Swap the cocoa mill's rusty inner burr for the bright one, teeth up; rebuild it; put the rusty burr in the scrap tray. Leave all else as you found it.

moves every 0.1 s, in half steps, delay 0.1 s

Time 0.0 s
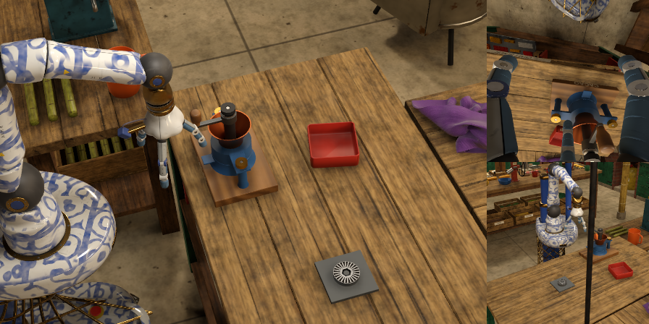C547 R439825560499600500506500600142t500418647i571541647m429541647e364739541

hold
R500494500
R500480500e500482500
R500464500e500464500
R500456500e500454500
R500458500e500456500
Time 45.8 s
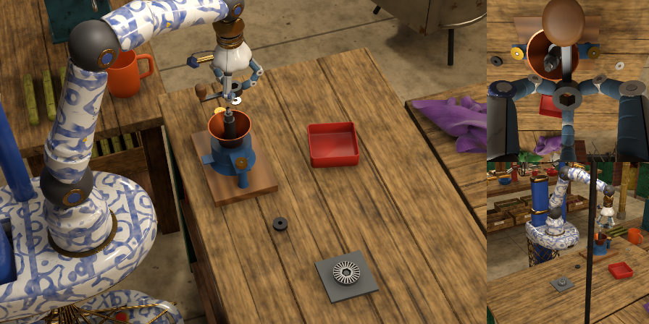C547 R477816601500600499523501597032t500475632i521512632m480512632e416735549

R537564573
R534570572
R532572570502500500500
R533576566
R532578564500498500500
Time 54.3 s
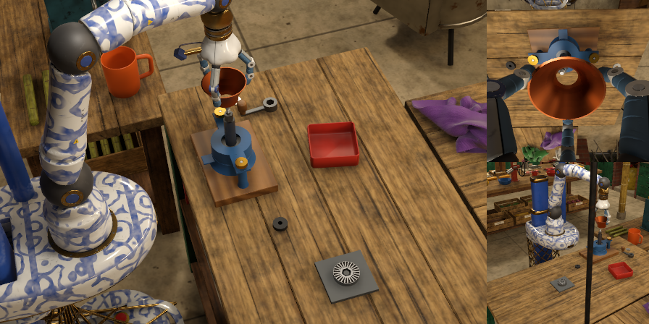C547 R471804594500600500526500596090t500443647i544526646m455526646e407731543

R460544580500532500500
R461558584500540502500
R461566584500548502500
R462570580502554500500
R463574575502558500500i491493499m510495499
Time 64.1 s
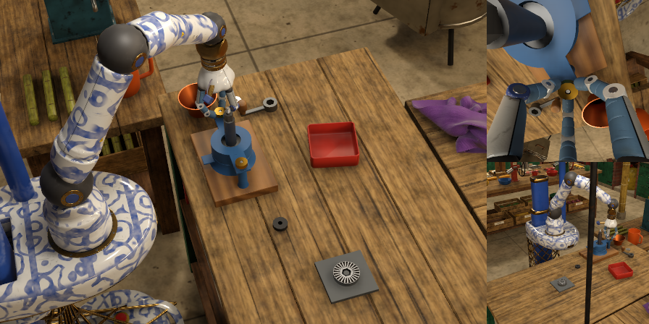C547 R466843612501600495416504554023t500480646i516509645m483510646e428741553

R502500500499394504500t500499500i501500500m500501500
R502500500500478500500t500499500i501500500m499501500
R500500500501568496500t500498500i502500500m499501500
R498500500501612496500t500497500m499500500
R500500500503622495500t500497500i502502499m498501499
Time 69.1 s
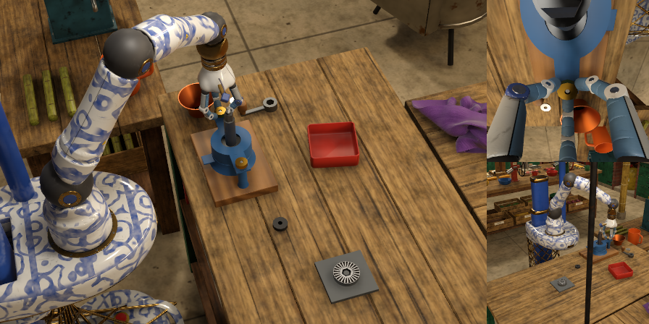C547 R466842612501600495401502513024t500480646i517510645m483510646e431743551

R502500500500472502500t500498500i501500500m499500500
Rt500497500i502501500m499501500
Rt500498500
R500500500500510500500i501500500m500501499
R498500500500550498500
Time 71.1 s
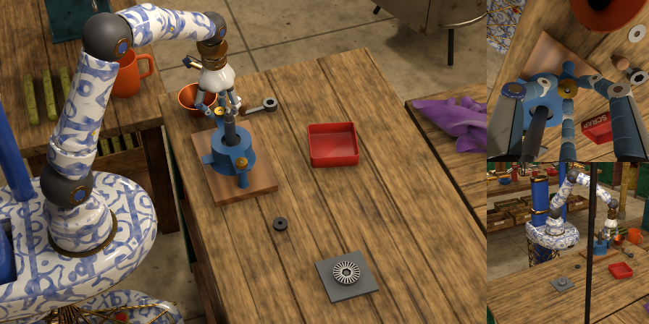C547 R466843612502600495596500530035t500475647i522512647m478513647e419740561

R500500500503622495500
R500500500503622495500
R500500500502622493500
R500498500502622493500t500503500i498499500m503498500
R500498500503622495500t500506500i496498500m504497500
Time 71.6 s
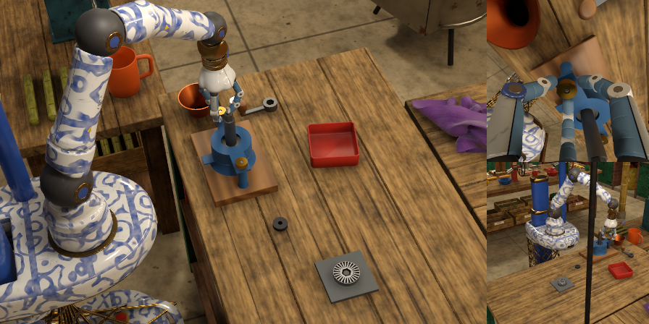C547 R466843612501600495568496427035t500475647i522512647m478513647e415739565

R500500500503622495500i496498500m505497500
R500500500503622495500t500501500i498499500m502499500
R500500500501606496500t500505497i494496497m507496496
R500500500500522500500t500511495i487493493m514490492
R500500500499432502500t500515493i483490490m518487489
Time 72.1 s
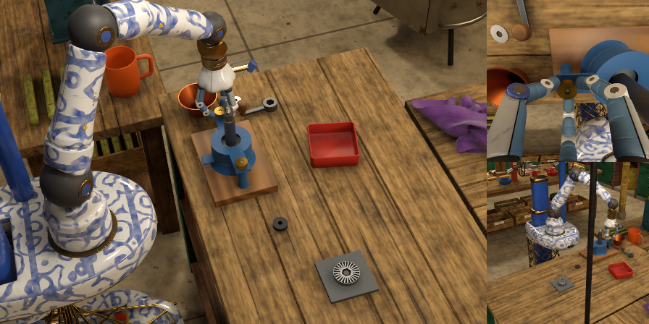C547 R466842611501600495468496405026t500479647i518510646m482512647e411740568

R500498500499386504500m517488490
R500498500497378505500i486490492
R500498500497378505500i487490492
R500498498497378505500m517490490
R500498498497378505500
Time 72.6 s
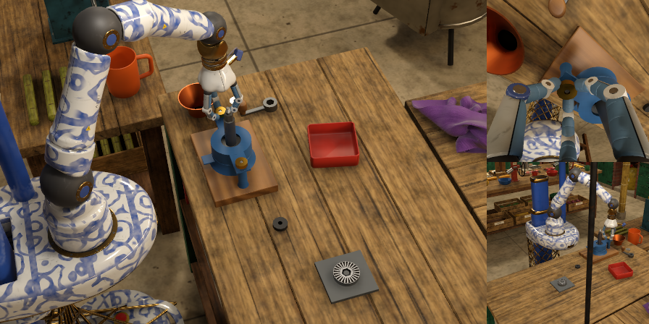C547 R466843612501600495552495415023t500480646i515510645m483511646e414740565

R500498498497378505500
R500498498497378505500
R500498498497378505500
R500498498497378505500
R501498498495378505500
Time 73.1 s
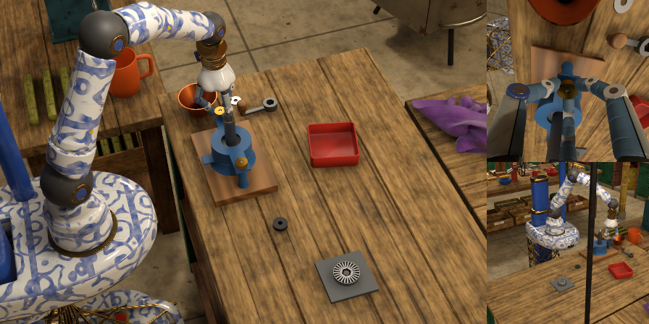C547 R466843612502600496600498510023t500480646i515510645m483511646e418739562

R501498498495378505500
R501498498497376505500
R501498496497378505500
R501498498497378505500
R503498497495378505500i487489492
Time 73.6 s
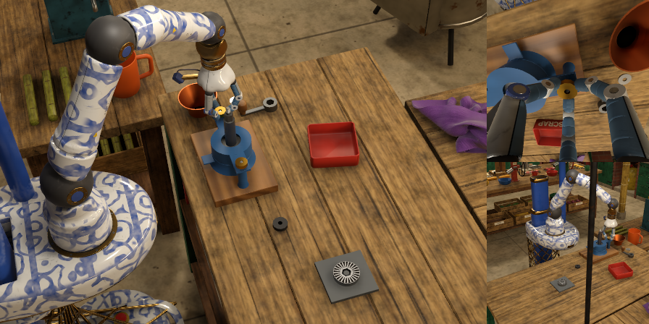C547 R466842612502600496534503594023t500480646i516510645m484511646e422740558

R503498497495378505500
R503500497497378505500
R503498497497378505500m515488491e526506479
R501498498497378505500
R503500497497378505500t500511495i489492494m511491494
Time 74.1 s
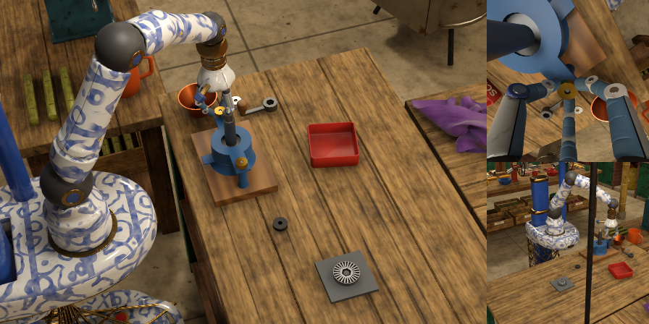C547 R466842612501600495431504572023t500480646i516509645m484512645e427741554

R503500497497378505500t500504498i496497498m504497498
R504500499497394505500t500499500i501500500m500501500
R502500500500476500500t500498500m500501500
R502500500501566496500t500498500i502500500m500501500
R500500500503614495500t500497500i502500500m499500500
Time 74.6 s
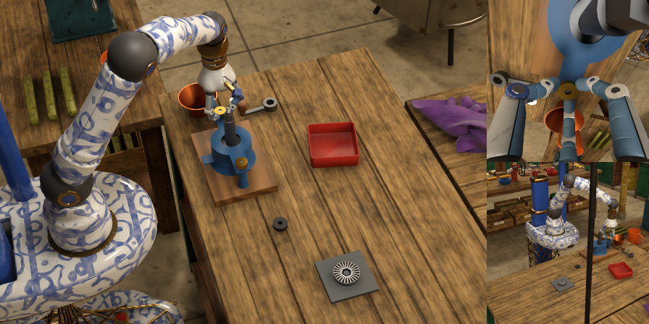C547 R466842612501600495400501497027t500479646i518511645m482514646e432743550

R502500500503624495500i502501500m498499499
R500500500503622495500
R500498500503622495500
R500500500503622495500
R500500500503622495500t500499500m499500501
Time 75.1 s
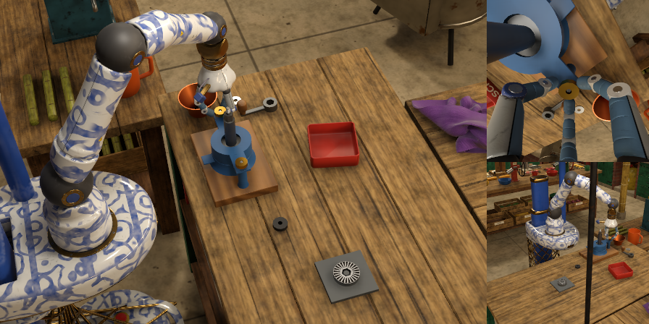C547 R466842612502600496450505587031t500476646i520511645m481514645e426741555

R498498500503622495500
R500498500501622496500
R500500500501622496500t500499500i501501500m499499500
R500500500503622495500i501501501m498499500
R500500500502622493500i501501501
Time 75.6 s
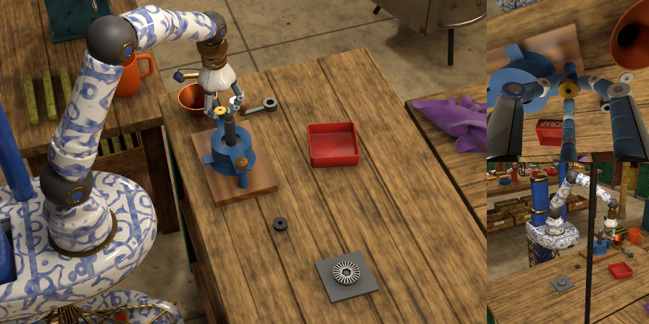C547 R466842612501600495556504583033t500475646i521512645m480514646e421740559

R500498500503622495500i501501501
R500500500503622495500
R500498500503622495500
R500498500503622495500
R500500500502622493500
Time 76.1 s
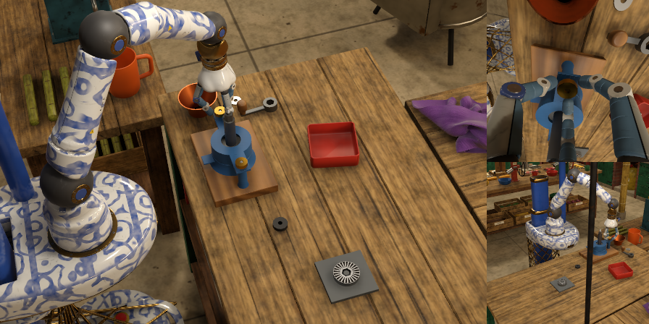C547 R466842612501600495599498486035t500475646i522513647m478513646e417739562

R500500498502622493500
R500500500503622495500
R500500500503622495500
R500500500503622495500t500502500i498499500m501499500
R498498500503622495500t500504500i496497500m503498500
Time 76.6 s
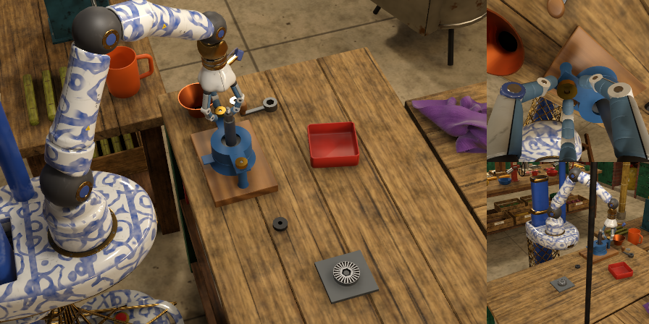C547 R466842612501600495530495405035t500475646i522513647m478513646e413739566

R500498500503614495500
R500500500501572498500t500504500i496497500m503498500
R500500500500528498500t500504500m504498500
Rt500499500i499500499m500499500
Rt500503499i493497497m505497498
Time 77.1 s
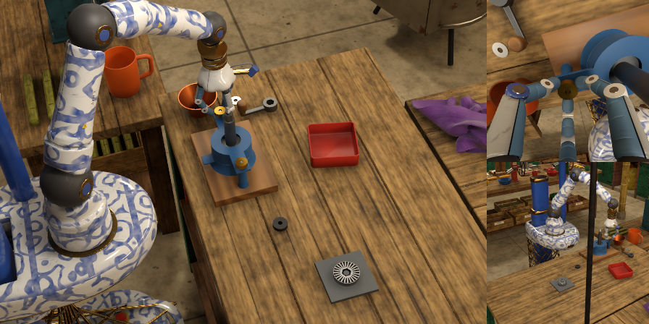C547 R466842612502600496455497411026t500480646i518510647m481511646e410740569

R500500498500490500500t500507497i488494494m510494495
R500500498499450502500t500510496i485492493m513492493
R500500500497406505500
R500500500497382505500t500510495m514494493
R498498500497378505500t500512495i485492492m516493492
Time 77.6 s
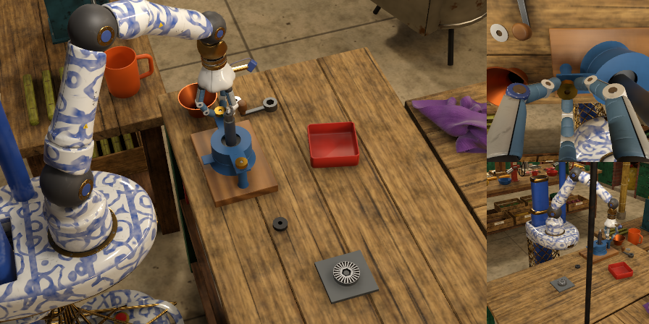C547 R466842612502600495488495401023t500480646i516509646m482509646e412740568

R500498498497378505500t500513494i483491491m518492491
R500500498498378507500
R500498498498378507500
R500498498497376505500
R499500496497376505500
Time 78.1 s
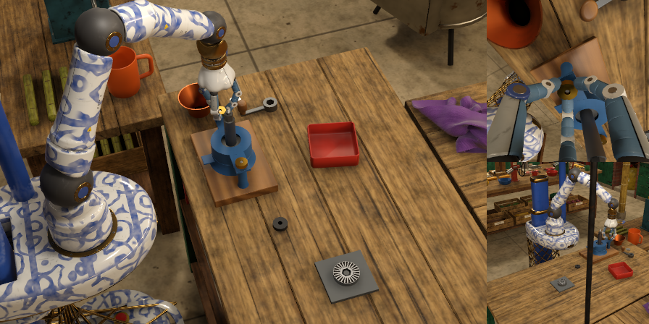C547 R466842612501600495584496446023t500481646i516508646m482510646e416739564

R501500496497378505500
R501500496495378505500
R501500496495378505500
R503500497497378505500
R503500497497378505500
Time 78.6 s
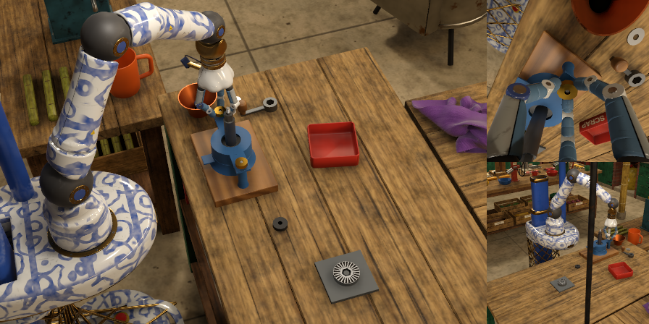C547 R466842612502600495585501552022t500481646i516508646m482510646e419739560

R503500497495378505500
R503500497495378505500
R503500497497378505500
R503500497497378505500
R504500499497378505500
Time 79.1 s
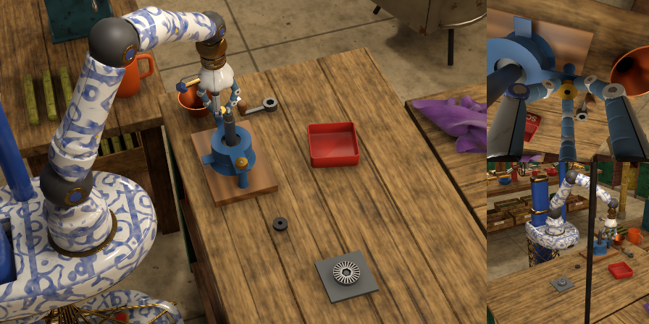C547 R465842612501600496490505599022t500481646i516508646m482510646e423740556

R504500499497378505500
R504500499497378505500e526510479
R502502500497378505500
R502502500497378505500
R502500500497380505500
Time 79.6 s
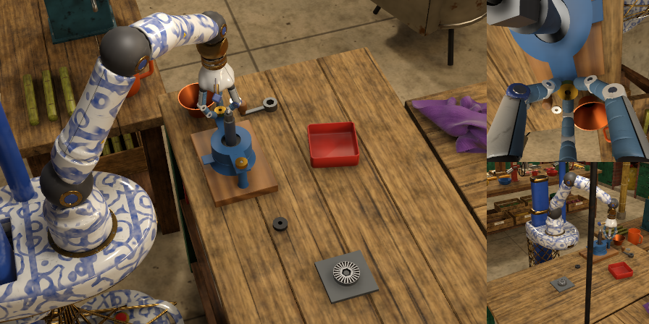C547 R466842612501600495406503535022t500481646i517508646m483511646e429742552

R502498500499398504500
R500496500499422502500
R500496500500456502500
R500498500500484500500
Rt500510495i485494492m514492492
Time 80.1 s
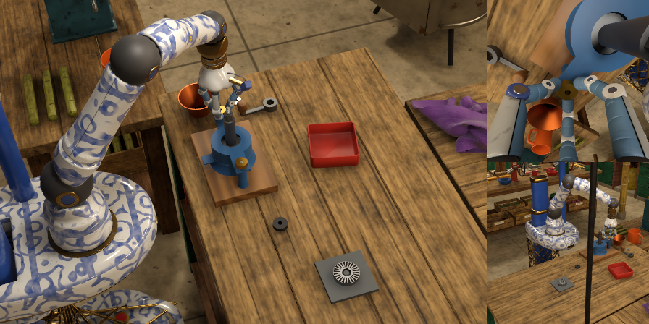C547 R466841612501600495410499456022t500481646i516508646m482510646e434744548

Rt500508496i488495494m512493494
R500498500500498500500
R500492500500486502500
R500484500499474502500
R500478500498480500500
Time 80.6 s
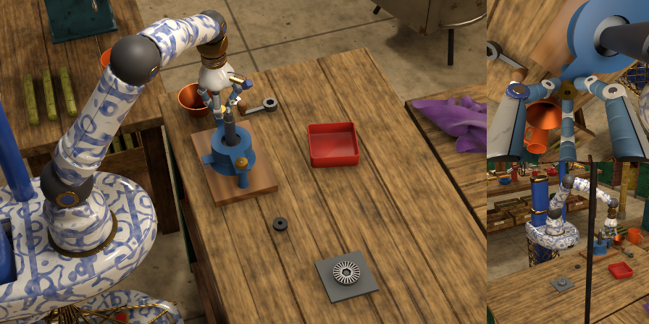C547 R466841612502600495412499452023t500481645i516509646m482510646e434744548

R502474500500496500500
R511470503502520500500i487494493m514493493
R526474506502544500500t500510495i485493492m516492492
R544496512501574498500t500512495i484492491m517491491
R555520515503596497500t500512494i483491490m518491490
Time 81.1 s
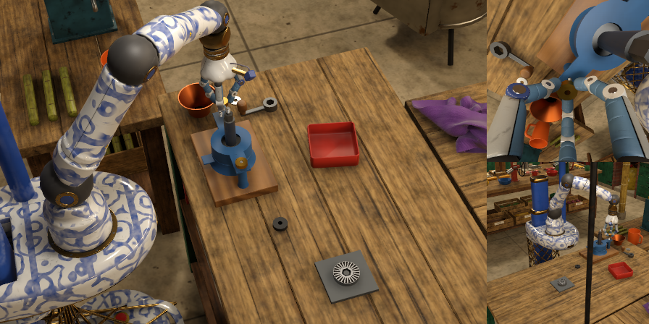C547 R469834612501600496409499458023t500481645i516509646m482510646e433743548

R553534516503610497500
R547536513503616495500i483492491
R540534511503620495500
R537530509503620497500
R535532508503620497500
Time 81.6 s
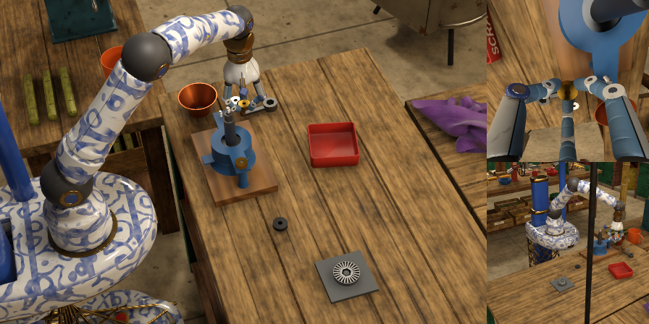C547 R482842616500600497415502553022t500481645i516509645m482510646e438749556

R533532510503620497500
R533534510503618497500
R535536510503618497500
R540544511502618500500
R542550512502614500500
